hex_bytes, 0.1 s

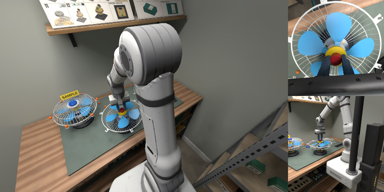R -141 532 461, 0 100 0, -93 0 -38, 27. Base. Camera 707, 0 67 74, 100 0 0

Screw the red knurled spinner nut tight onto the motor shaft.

800800800802804AE6FFF800800800
